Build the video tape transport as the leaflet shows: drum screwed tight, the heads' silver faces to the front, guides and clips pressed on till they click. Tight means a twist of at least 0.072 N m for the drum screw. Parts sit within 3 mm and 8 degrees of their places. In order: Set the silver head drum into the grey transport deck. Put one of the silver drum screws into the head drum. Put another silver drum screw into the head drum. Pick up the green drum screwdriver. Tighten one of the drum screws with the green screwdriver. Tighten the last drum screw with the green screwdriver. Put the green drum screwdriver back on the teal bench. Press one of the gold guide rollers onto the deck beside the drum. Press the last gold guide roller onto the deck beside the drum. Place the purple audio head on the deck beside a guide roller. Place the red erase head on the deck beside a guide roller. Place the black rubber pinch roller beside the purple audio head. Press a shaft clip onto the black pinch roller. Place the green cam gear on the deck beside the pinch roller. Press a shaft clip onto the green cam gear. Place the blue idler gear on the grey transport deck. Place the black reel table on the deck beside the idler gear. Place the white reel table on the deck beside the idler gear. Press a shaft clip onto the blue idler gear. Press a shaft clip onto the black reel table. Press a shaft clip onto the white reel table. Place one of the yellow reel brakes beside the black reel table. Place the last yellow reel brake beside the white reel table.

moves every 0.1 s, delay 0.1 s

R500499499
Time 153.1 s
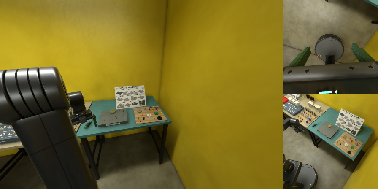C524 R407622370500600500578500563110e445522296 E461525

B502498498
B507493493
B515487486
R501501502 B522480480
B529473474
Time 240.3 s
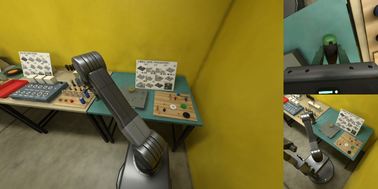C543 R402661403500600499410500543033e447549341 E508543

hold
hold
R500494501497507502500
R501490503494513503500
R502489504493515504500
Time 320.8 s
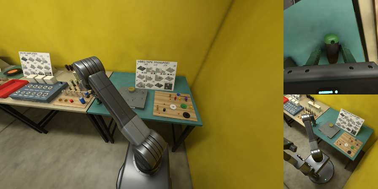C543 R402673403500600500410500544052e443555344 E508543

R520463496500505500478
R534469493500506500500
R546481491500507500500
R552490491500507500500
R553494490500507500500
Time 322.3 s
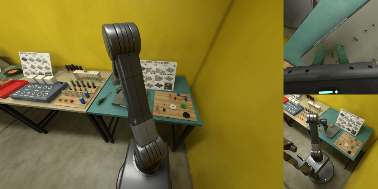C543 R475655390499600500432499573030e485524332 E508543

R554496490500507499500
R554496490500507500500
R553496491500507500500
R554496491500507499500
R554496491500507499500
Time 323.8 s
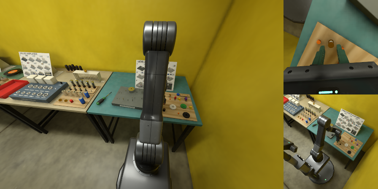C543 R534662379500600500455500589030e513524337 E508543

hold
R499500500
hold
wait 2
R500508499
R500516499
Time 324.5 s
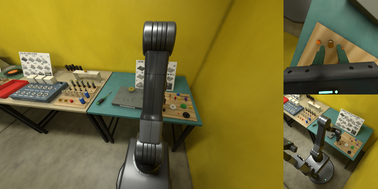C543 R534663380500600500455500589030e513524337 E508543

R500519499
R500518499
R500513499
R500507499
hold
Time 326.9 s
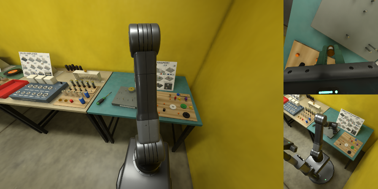C543 R509657397500600500457500590017e501526340 E508543

R455493531
R455493531500501500500
R455493531500501500500
R455494531500501501500
R456493531
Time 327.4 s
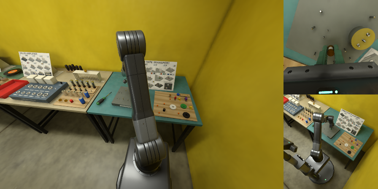C543 R484654415501600500458501591017e489532346 E508543

R456493531501501501500
R457496530
R460501527500501500500
R474511517500501500500
R490519507
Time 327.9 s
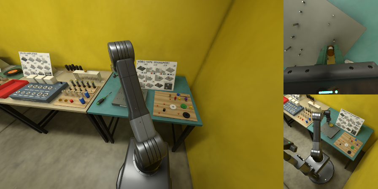C543 R461653432501600499460501592017e477542355 E508543

R499513501
hold
hold
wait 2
R502499499
hold
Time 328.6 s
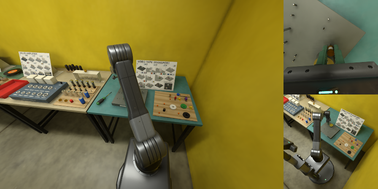C543 R459658433500600500460500592017e475546358 E508543

hold
hold
R501501499
R501504498
R501506498
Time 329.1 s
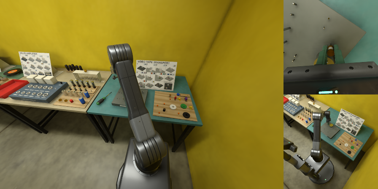C543 R460658432500600500460500592017e475546358 E508543

R500506499
R501508499
R501509499
R501509499
R501509499
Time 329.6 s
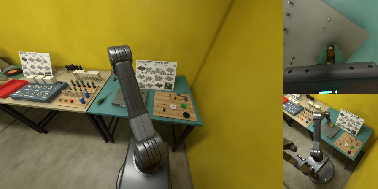C543 R460663432500600500460500592017e474548360 E508543

R501507499
R501506499
hold
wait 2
R501502499
R501498499
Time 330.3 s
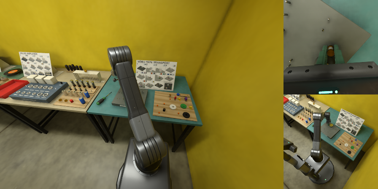C543 R460664433500600500460500592017e474549361 E508543

hold
hold
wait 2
R501498499500500501515
R501498499500500501510
hold
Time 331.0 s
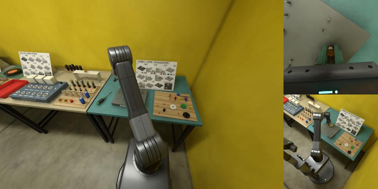C543 R460664432499600500460500592018e474549360 E508543

hold
hold
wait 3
R501492499
R502483498
R510472498501503500500
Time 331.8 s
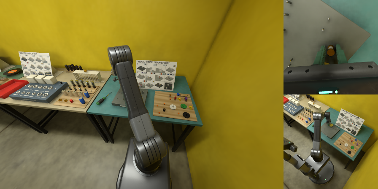C543 R460663432499600500460500592027e475548360 E508543

R521466497500505500504
R535474495500506500500
R547488494500507500500
R553498494500507500500
R554502494500507499500
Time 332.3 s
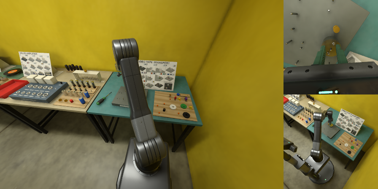C543 R474650431499600501469499595029e484539354 E508543

R553504494500507499500
R553504493500506500500
R553504493500506500500
R553503493500507500500
R553504493500507499500
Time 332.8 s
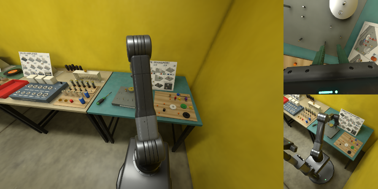C543 R503653428499600501481499598031e497537355 E508543

R553504494500507499500
R552504494500507500500
R552504494500506500500
R553503493500506499500
R553503493500507499500
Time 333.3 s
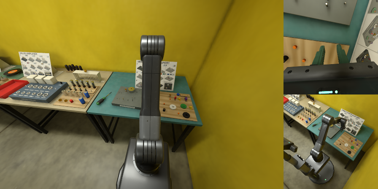C543 R532655424499600500494500600031e512537356 E508543

R552504494500507500500
R552505494500507500500
R551505494500506499500
R547506494500506499500
R533509495500505499500
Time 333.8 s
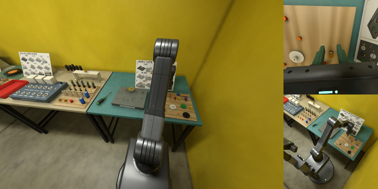C543 R561658421500600500507500600031e527541357 E508543

R519512497
R507508499500501500500
hold
R499499499
hold
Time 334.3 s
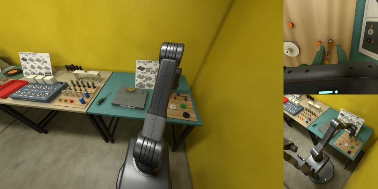C543 R571662420499600500512500599031e533545359 E508543

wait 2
R498500499
hold
R498499500
hold
R499499499
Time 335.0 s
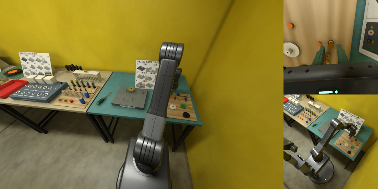C543 R571662420500600500512500599031e533545359 E508543

hold
R500504499
R500511499
R499517499
R499519499
R499515499
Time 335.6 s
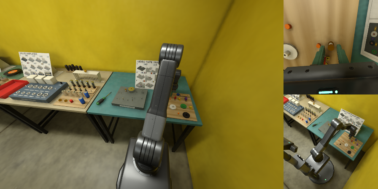C543 R571667420500600500512500599031e533547361 E508543

R500510499
R500504500
hold
R499499499
R499499499500500500469
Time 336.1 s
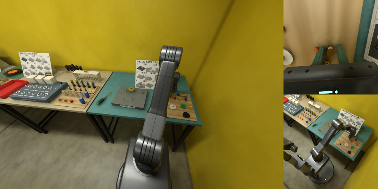C543 R571672420500600500512500599031e534549364 E508543

hold
hold
hold
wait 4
R500493499
R497485499
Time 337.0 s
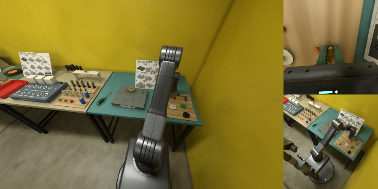C543 R571672420500600500512500599017e534549364 E508543

R484479500
R469478502
R458482502
R452487502
R450490503500500500500
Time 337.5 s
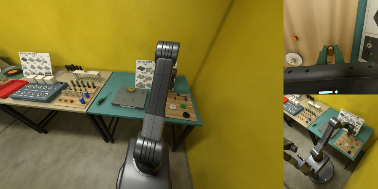C543 R559663421500600500512500599017e526543359 E508543

R451491503
R451491503
R451491503
R451490502
R451491502
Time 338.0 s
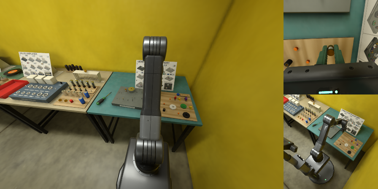C543 R532658423500600500512500599017e511538356 E508543

R451491503
R451491503
R451490503
R452491503
R453496503
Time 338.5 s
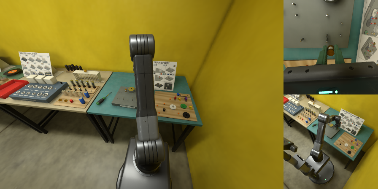C543 R505653425500600500512500599017e498536353 E508543

R458502502
R474511501
R491517499
R500512499
hold
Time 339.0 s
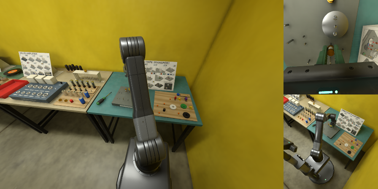C543 R487656427500600500512500599017e489539355 E508543

hold
hold
hold
R502499499
hold
hold
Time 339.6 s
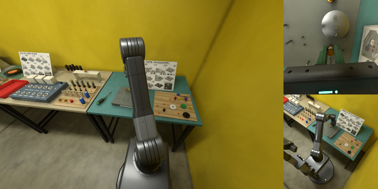C543 R488657427500600500512500599017e489539356 E508543

hold
R501502499
R501504499
R501506499
R501506499
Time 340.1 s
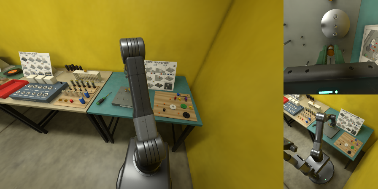C543 R488659427500600500512500599017e489539356 E508543

R501508499
R501509499
R501510499
R501509499
R501507499
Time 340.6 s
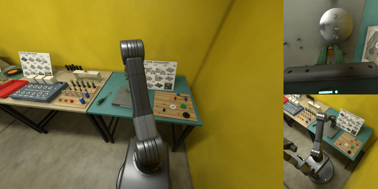C543 R488664427500600500512500599017e489542358 E508543

R501506499
hold
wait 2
R501502499
R501499499
R501498499
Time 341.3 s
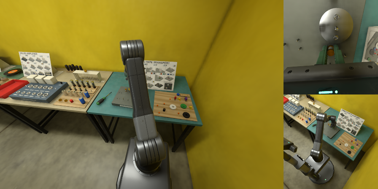C543 R488664427500600500512500599017e489542359 E508543

hold
hold
R501498499500500500515
R501498499500500500510
hold
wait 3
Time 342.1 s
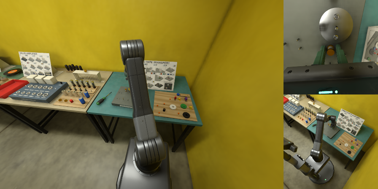C543 R488664427500600500512500599027e489542359 E508543

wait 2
R501492499
R502485499501501500500
R505480498501508500500
R511479497500515500500
R518483496500518500500
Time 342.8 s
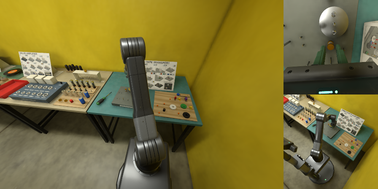C543 R489657426500600501520499598027e490539356 E508543

R523489496500519500508
R525494495500518500500
R526497495500518500500
R526500495500519500500
R527501495500519500500
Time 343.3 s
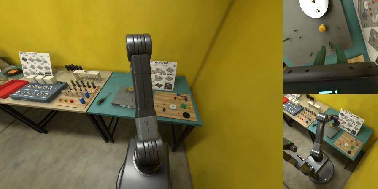C543 R502653425500600501553499585032e496535353 E508543

R527501495500518500500
R526500495500518500500
R526500495500518500500
R526500495500519500500
R526501495500519500500
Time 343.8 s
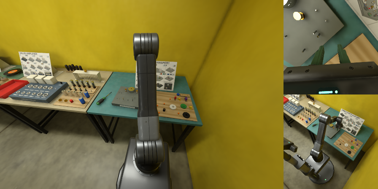C543 R517654422500600500579500561035e503535353 E508543

R526501495500518500500
R526501495500518499500
R526500495500518499500
R526500495500518500500
R526501495500519500500
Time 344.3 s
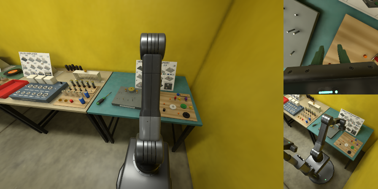C543 R531654420500600500595500530035e510535353 E508543

R525501495500519500500
R525501495500518500500
R526501495500518500500
R526501495500518500500
R526500495500519500500
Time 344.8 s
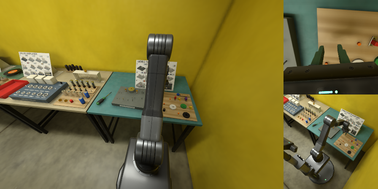C543 R545655418500600500600500494035e517535353 E508543

R526500495500519500500
R525501495500518499500
R525501495500518499500
R526500496500518500500
R526500496500518500500
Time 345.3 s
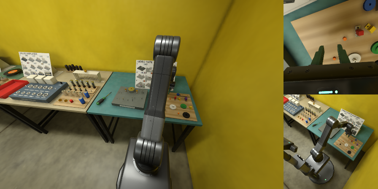C543 R559656415500600500591500460035e525537353 E508543

R525501495500519500500
R525501495500519500500
R525501495500518500500
R525501495500518499500
R526500495500518499500
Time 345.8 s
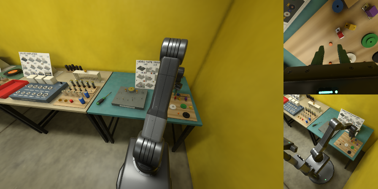C543 R574657413500600500572500430035e533539354 E508543

R525500495500518500500
R525501495500519500500
R525501496500519500500
R525500495500518500500
R526500495500518499500
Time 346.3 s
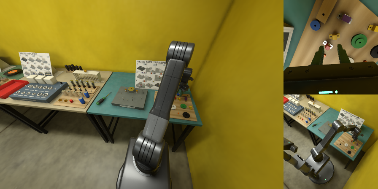C543 R588658411499600499542500409035e540542354 E508543

R525501495500518499500
R525501495500518500500
R525501496501519500500
R524503496501518500500
R518507496500514499500
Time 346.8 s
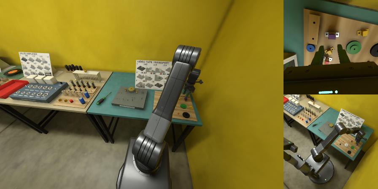C543 R602659409499600500508500400035e549547354 E508543

R511511497500510499500
R505508498500505500500
hold
hold
hold
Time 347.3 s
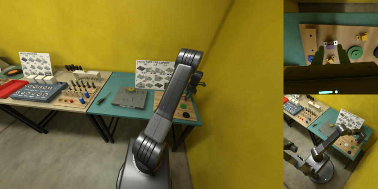C543 R607662408499600500496500400035e553550355 E508543

hold
hold
R497499500
hold
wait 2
R500504499500499500500
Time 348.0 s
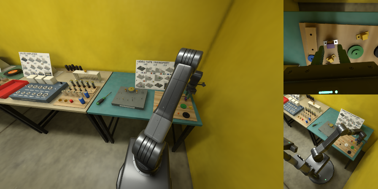C543 R607662408500600500496500400035e552550355 E508543

R500510499500498500500
R500513499500498499500
R499511499
R498508499
R499506500
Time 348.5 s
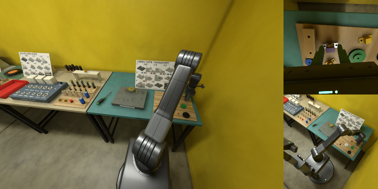C543 R607668408500600500498500400035e553552357 E508543

hold
hold
R499498499500500500465
hold
R499499499
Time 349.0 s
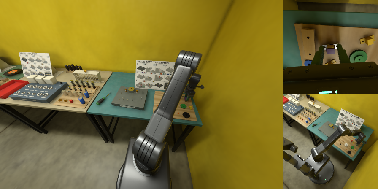C543 R607669408500600499498499400035e554553357 E508543

hold
hold
hold
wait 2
R499492499
R499485499500499500500
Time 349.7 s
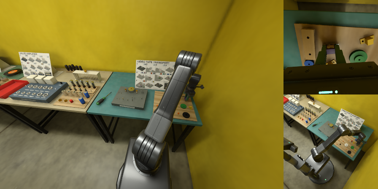C543 R607669408500600499498499400021e554553357 E508543

R497483500501492500500
R495484500500485500500
R491485501500482500500
R488487502500481500500
R486489503500481500500
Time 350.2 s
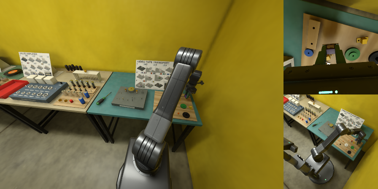C543 R604661408500600500521500402021e551549355 E508543

R484491503500481500500
R483494503500481500500
R483495503500481500500
R483495504500481500500
R483496503500482500500
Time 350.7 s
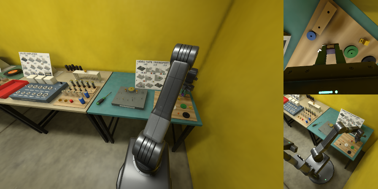C543 R596657411500600500555500416021e546545354 E508543

R483498503500482500500
R483498503500481500500
R483497503500481500500
R483497503500481500500
R482498503500481500500
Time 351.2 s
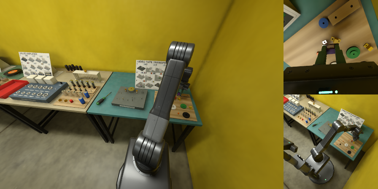C543 R587656413500600500581500441021e541543354 E508543

R483498503500482500500
R483498503500482500500
R483498503500481500500
R483498504500481500500
R482497504500481500500
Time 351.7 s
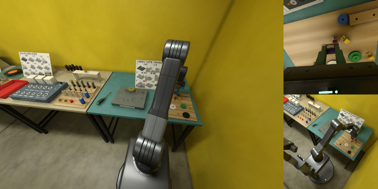C543 R578656415500600500597499474021e536541354 E508543

R483497503500481501500
R483498503500481501500
R483499503500482500500
R483498503501482500500
R483497503501481500500
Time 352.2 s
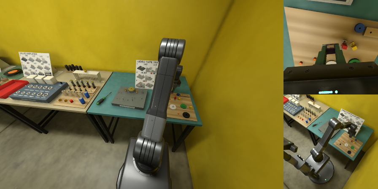C543 R569655417500600500600500510021e531540355 E508543

R483497503500481500500
R483498503500481500500
R483498503500482500500
R483498503500482500500
R483498503500481500500
